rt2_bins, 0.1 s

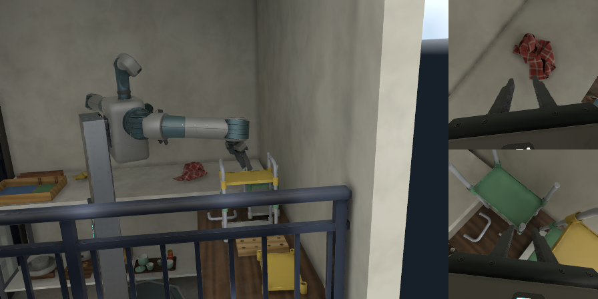R 621 -169 306, 44 8 -90, 19 -98 1, 46. L 370 547 324, 40 17 -90, 41 -91 0, 46. Base. Camera -283 -1939 972, 39 88 -27, 91 -41 -5

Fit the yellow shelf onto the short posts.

0 125 113 139 125 133 135 164 128 128 128 128 128 128 164 128 128 128
